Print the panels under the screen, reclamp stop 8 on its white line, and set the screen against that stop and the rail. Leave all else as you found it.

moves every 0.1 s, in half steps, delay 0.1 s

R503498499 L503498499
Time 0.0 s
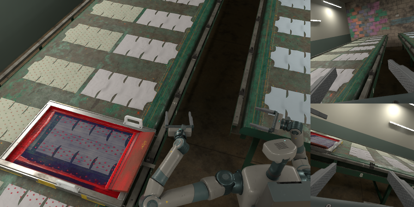C544 R665857592410507544542484589128e757931555 L540829570500507600600499500128e500860437

R503496499 L504496497
R503492499e500494500 L504490497e499494502
R502484496e498488499 L502482496e499486502
R502476496e499478497 L501474498e499476502
R502468496e499470497 L501466498e500468500
R503460499e501462498 L503458499e500460500
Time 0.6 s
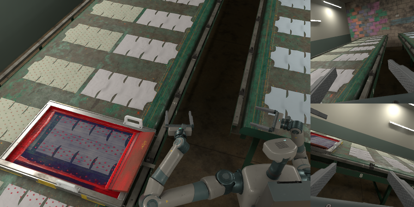C544 R665855592410507544542484589128e757928555 L540827570500507600600499500128e500857437

R503452499e500454500 L504450497e499452502
R503442499e501446503 L504442497e498448504
R502436496e499438506 L504436497e497444505
R502432496e498434508 L501432498e498442508
R501434498e499438506 L501434498e497442505
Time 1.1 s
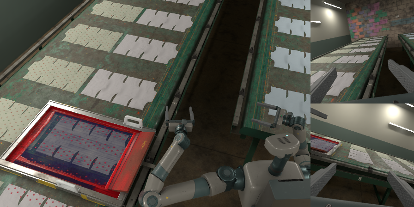C544 R665844592410507544542484589128e757916556 L540816570500507600600499500128e499846438

R503438499e499442502 L501438498e498444504
R503440499e500444500 L504440497e499442502
R504442497e500444500 L504440497e499442502
R502444496e499448497 L504444497e499444502
R502442496e500444500 L504440497e499444502
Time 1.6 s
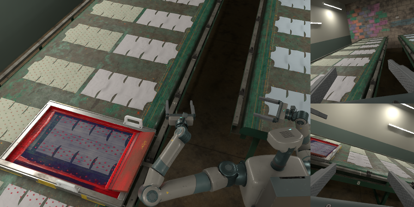C544 R665832592410507544542484589128e757904556 L540803570500507600600499500128e499835438

R501442498e499446497 L503442499e499444502
R503442499e501444498 L501440498e499442502
R503440499e500444500 L501440498e499442502
R504442497e500446500 L502440496e500444500
R504444497e498446499 L504444497e499446502
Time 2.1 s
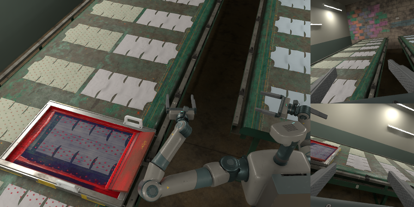C544 R665820592410507544542484589128e757892556 L540792570500507600600499500128e499823438

R502442496e500446500 L504442497e499444502
R501442498e500446500 L504442497e499444502
R501444498e500446500 L504442497e499444502
R503446499e501448498 L504444497e499446502
R504446497e499448497 L504444497e499446502
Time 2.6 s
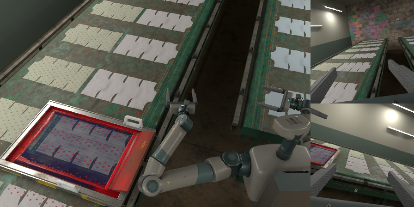C544 R665809592410507544542484589128e757881556 L540781570500507600600499500128e499812438

R504442497e498446499 L501442498e499444502
R504442497e498446499 L501442498e499444502
R502440496e500444500 L502440496e498444504
R502440496e500442500 L504438497e498442504
R504442497e501444498 L504440497e499442502
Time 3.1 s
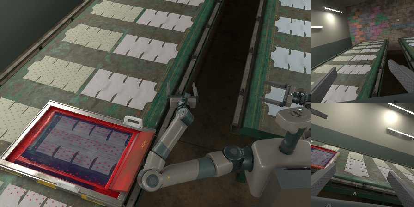C544 R665797592410507544542484589128e757870556 L540769570500507600600499500128e499800438

R503442499e500444500 L504440497e499442502
R503444499e499448497 L504444497e500446500
R503440499e498444499 L504440497e499444502
R502438496e500442500 L504438497e498442504
R502440496e500442500 L504438497e499440502
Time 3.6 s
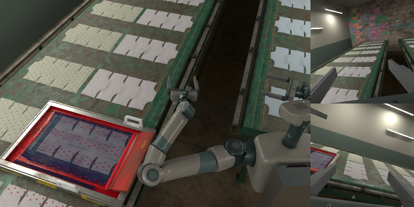C544 R665786592410507544542484589128e757858556 L540758570500507600600499500128e499788438

R504440497e500444500 L504438497e499442502
R504440497e500444500 L502440496e499442502
R504442497e498444499 L501442498e499444502
R502442496e498446499 L501442498e499444502
R502442496e500444500 L504440497e499444502
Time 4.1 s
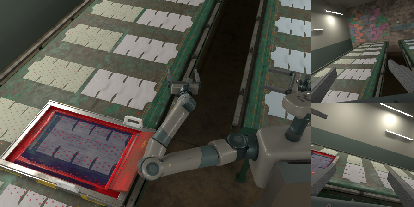C544 R665774592410507544542484589128e757846556 L540746570500508600600499500128e499777438

R504442497e500446500 L504440497e499444502
R504444497e500446500 L504442497e499444502
R504448497e500450496 L504448497e500448500
R503454499e500456491 L504454497e502448496
R503462499e501464489 L504462497e502454496
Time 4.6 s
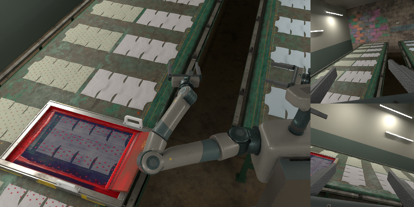C544 R665764592410507544542484589128e757837556 L540736570500507600600499500128e499768438

R504472497e499474493 L504470497e501466498
R504480497e499484497 L504480497e500480500
Re498490499
hold
L502494496
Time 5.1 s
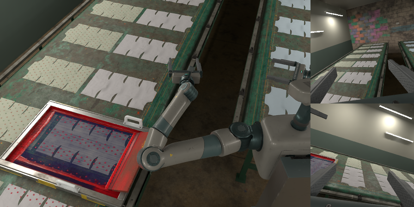C544 R665759592410507544542484589128e757832555 L540730570500508600600499500128e500761437

hold
hold
hold
hold
B502500503
B506500509
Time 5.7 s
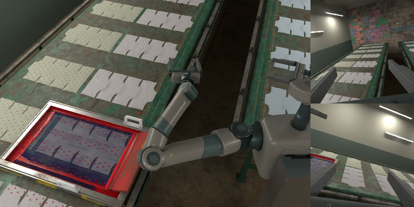C544 R665758592410507544542484589128e757832555 L540730570500507600600499500128e500761437

B511500518
B517500527
B524500536
B529500544
B533501552
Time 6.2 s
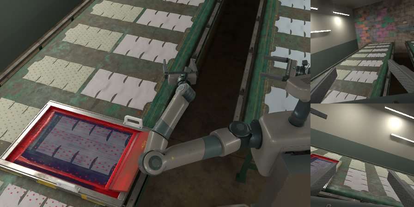C544 R652758600406507535533484593128e744832576 L529730566490507599599499510128e503761429

B537501559
B541501565
B544502570
B547502574
B549502577
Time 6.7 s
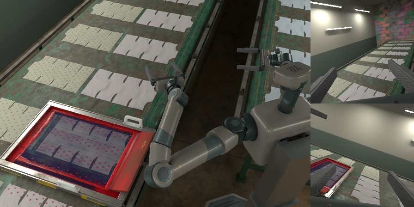C544 R615758616401507511510484598128e708832616 L504730553466507594594499534128e512761413

B550502579
B551503580
B551503581
B550502580
B549502577
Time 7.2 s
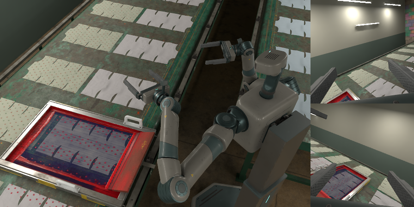C544 R564758622402507480479484597128e654832650 L478730528439507579579499561128e528761397

B547502574
B544502570
B540501564
B537501558
B533501552
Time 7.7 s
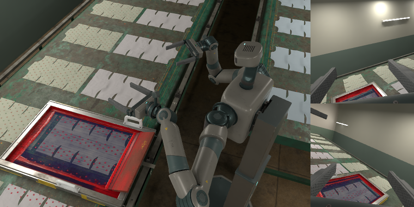C544 R520758614411507455455484588128e601832665 L462730501421508560561499580128e545761388

B528501545
R504498500 B523500536
B517500527
B511500518
B506500509
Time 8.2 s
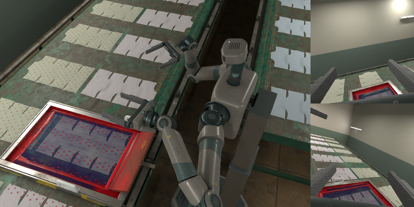C544 R498758605418507443442484580128e574832667 L456730485413508548549499587128e554761385

hold
hold
hold
hold
R501502503500500500460 L501500503500500500460
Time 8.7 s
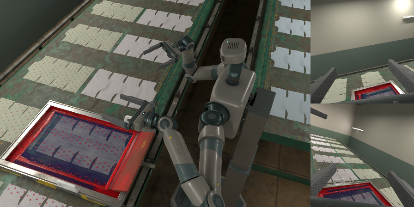C544 R497758605419507442442484580128e573832667 L457730484412507548548499588128e554761385

R504512506498498495460 L494510508498500499460
R508526511495498487460 L485524517496500498460
R517552519493494472460 L469548532494500495460
R527580528490494460460 L454574547492500494460
R536600537485492448481 L440596560491500491480
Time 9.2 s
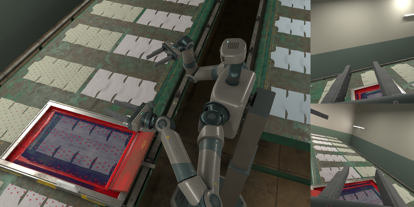C544 R498762606420511441440489579049e576832668 L454734486412509548548500588048e550760386

R544608543482494440500 L435614571489500490500
R551606546479496437500 L440624576489500490500
R555600548477500436500e572504530 L448630577491502491500
R558594550477504436500e571502527 L459634578493502492500
R558588550477508436500 L470636581495504491500
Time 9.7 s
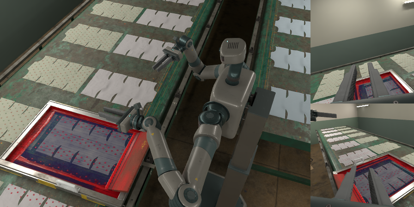C544 R507785615433535435441528576030e594835676 L439760501414519547548503587028e527762393

R557582552477512436500 L483636583497504492500
R557578552477514436500 L495636586500506491500
R556572551476518438500 L508636586502506492500
R556566551478520439500 L519636586506508492500
R554564550480524440500 L532634586508508493500
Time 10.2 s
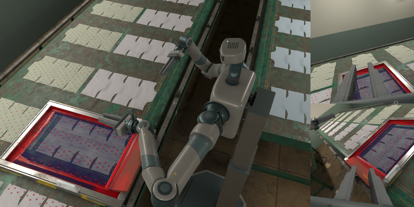C544 R518802625446551433469562572030e608833681 L436788518417524550552501586028e509770403

R552560549480526440500e554484521 L546630586511510492500e432566559
R549560550482528440500 L560626584516510490500
R545558550484530441500 L572620583519510489500
R545558550485534442500 L584616580522510486500
R543560549487536443500 L594610578525510485500
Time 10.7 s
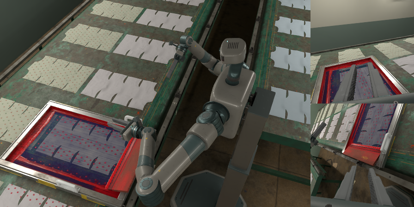C544 R527815636458562434512576564030e620829686 L446815535422524557557490582028e498786414

R543560549489538444500 L605602572530508483500
R540560550491538445500 L616594568534508480500
R540560552494540446500 L625586564537506478500
R540562552496542447500e537478511 L633576556541506473500e521620550
R537564553498544448500 L639568548548502469500e536622546
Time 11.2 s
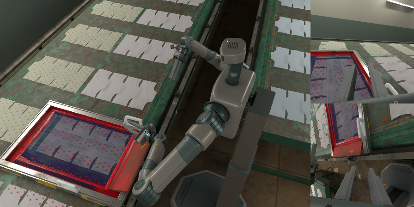C544 R535827646467572439556567549030e630823689 L469835550428520566558465573028e497810425

R537566553500546449500 L641558538550500464500
R536566555503548451500 L637548527554496461500
R534568554505548452500 L628538514553492459500
R534568554509550453500 L614530503554486457500
R533570556510550456500 L599526492551484453500e581584516
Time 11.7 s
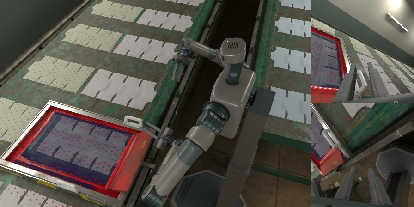C544 R542841658476583449588540524030e637819691 L496846557431514571542428555028e511833432

R533570557513552458500 L578526480549480452500e577566510
R533570557515552459500 L562528467546476453500e572552501
R530568558518554462500 L545532457543472452500
R528568558522554464500 L529538447539470450500
R525566560524554467500 L509546434535464450500
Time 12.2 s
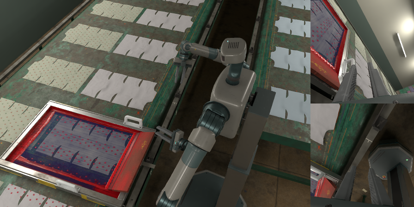C544 R549856670486592464599511491030e640817692 L510852552424516564506405530028e526844432

R525566560525556470500 L493560421529462452500
R522562561528556473500 L476582411517460459500e528490469
R518560560529556476500e495504497 L463604405506462469500e515482469
R513554557529554481500e492496503 L455610403495464478500e505478471
R508546553529548485500e490498502 L452602404491468482500e501478474
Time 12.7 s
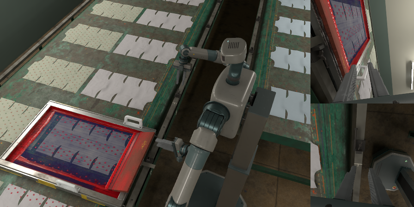C544 R553868681495598483590497457030e640818691 L508866537417529548474404513028e532843427

R504534542524538491500 L460578421490474489500
R502522528518526495500 L471556440493482492500
R502512514511516496500 L486532465495490496500
hold
L499504493
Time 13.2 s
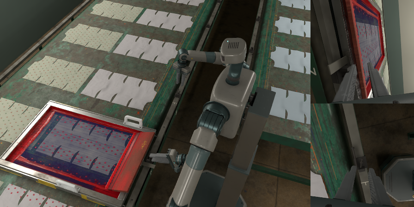C544 R553876689500600499576500435030e638818691 L500882523413538532464408513028e532840422

hold
hold
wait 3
R504496497 L504498497
hold
hold
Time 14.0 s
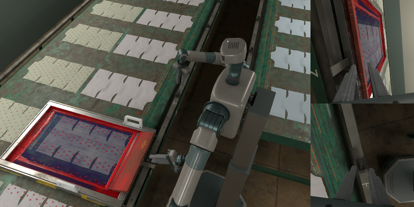C544 R554876689500600500575500434030e638818691 L500882522413539531464408513028e532840422

L501498498
L501498498
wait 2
L491504500
L481512502500498500500
L465524508
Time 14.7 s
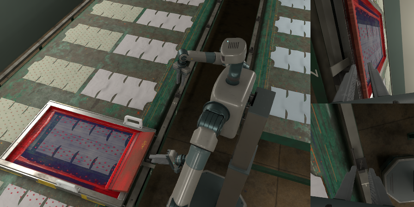C544 R554876689500600500575500434030e638818691 L500882522413539531464408513028e532840422

L455532510
L452532513
L452526513
L456522513e474500517
R501496498 L461516512
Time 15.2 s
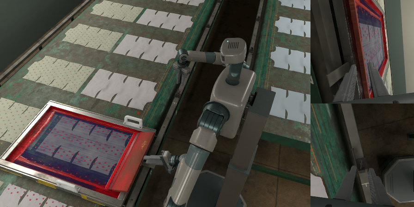C544 R554876689500600500575500434030e638818691 L490888525413538530464408513028e528840425

L464514512
L468510511
L474506508
L482504505
L490500502
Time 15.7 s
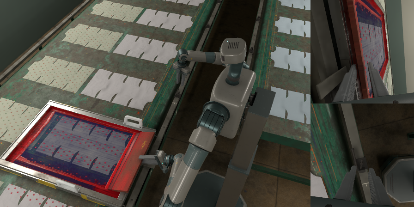C544 R554875689500600500575500434030e638818691 L483891527413539530463408513028e525840427

hold
hold
hold
L501498498500500500472
hold
hold
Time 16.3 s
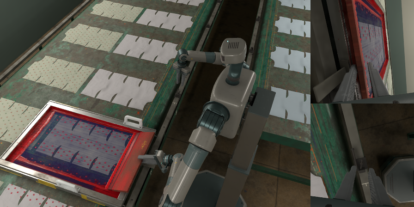C544 R554875689500600500575500434030e638818691 L482891527413539530463408513016e525840427

hold
hold
hold
hold
hold
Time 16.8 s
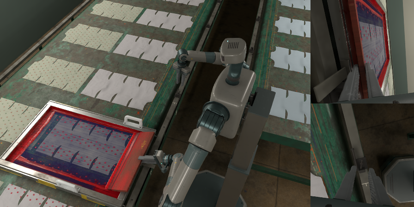C544 R554875689500600500575500434030e638818691 L482891527413540530462408513016e525840427

L501494498
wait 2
L498490499499500497500
L496484500495500491500
L489472499493498481500
L487464500491498472500
L482456500488500465500
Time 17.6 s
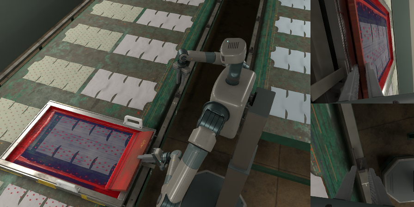C544 R554875689500600500575500434030e638818691 L481888527418550528453414516016e521837427

L479452503487502463500
L475452506488502461500e427450514
L473456505488500461500e424448519
L471458506486500460500
L468462507486500460500
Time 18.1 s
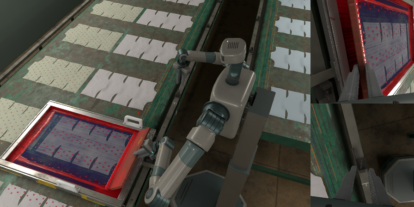C544 R554875689500600500575500434030e638818691 L475880528438575521429434525016e506827430

L466464506486500460500
L463468507486500460500
L462470506486500460500
L463472509488500461500
L463476509489500462500
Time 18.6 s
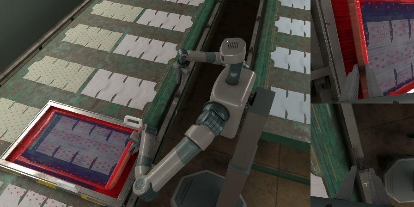C544 R554875689500600500575500434030e638818691 L467875530464592512413462531016e493818437

L467484509489500466500
L477494507491500476500
L487506505495498487500
L495514502
L498518499
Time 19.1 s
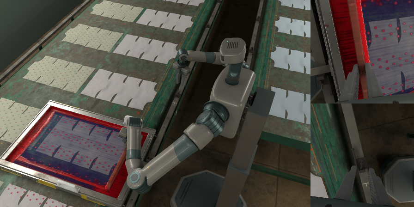C544 R554876689500600500575500434030e638818691 L463875532480598507408479532016e488816443

L502518496
L500520496
L499520497
hold
hold
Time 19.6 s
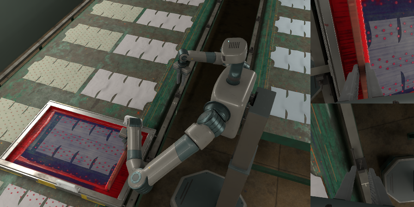C544 R554876689500600500575500434030e638818691 L463875532480598507408479532016e488816443

hold
R499498497
hold
L499522497
L494522499
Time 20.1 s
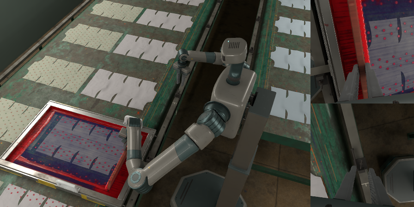C544 R554876689500600500575500434030e638818691 L463875532480598507408479532016e488816443

L483522503
L467524509
L446524516
L431526520
L418526523
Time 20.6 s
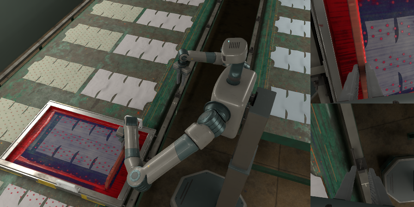C544 R554876689500600500575500434030e638818691 L456875534481598507407480532016e486816447

L414526523
L411528524
L411528524
L411528524
L411530524
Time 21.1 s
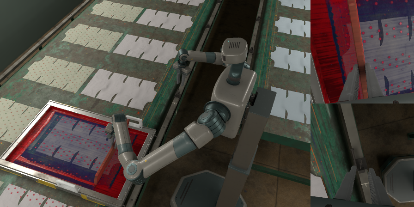C544 R554876689500600500575500434030e638818691 L439875540481598507407480532016e481815457

L410530526
L410530526
L411532524
L411532524
L411534524
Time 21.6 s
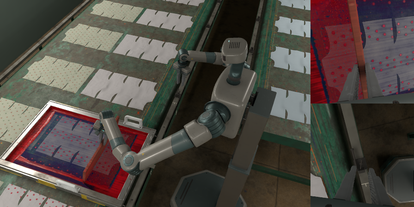C544 R554876689500600500575500434030e638818691 L421875546481598507407480532016e476813469

L411534524
L413536525
L413536525
L414538523
L415538521
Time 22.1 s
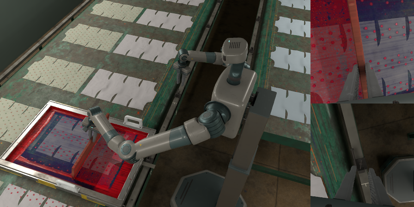C544 R554875689500600500575500434030e637818691 L404875553481598507407480532016e472809485

L425538518
L441540512
L462540506
L479540499
hold
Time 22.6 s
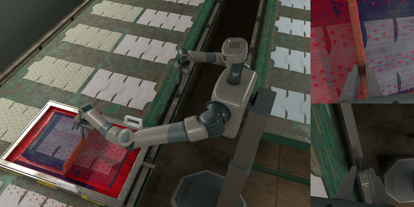C544 R554875689500600500575500434030e637818691 L393875556481598507407479532016e470805497

hold
hold
hold
L491540496
L486540496
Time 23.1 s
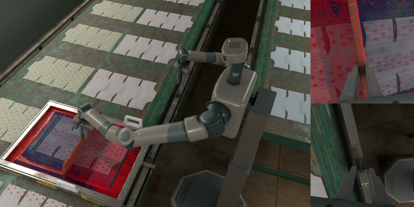C544 R554875689500600500575500434030e637818691 L393875556481598507407480532016e470804498

hold
hold
hold
hold
B502500500
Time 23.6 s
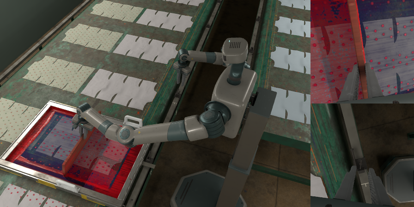C544 R554875689500600500575500434030e637818691 L392875557482598507407481532016e470803500

B507501500
B516502500
L494538495 B524503501
B532504501
B538505501
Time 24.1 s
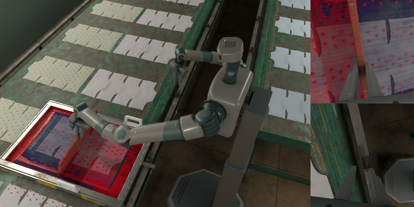C544 R545875692500600500575500434030e628818695 L382875560480598508407479531016e461804502

B544506500
B547506501
B550507501
B552507501
B553507501
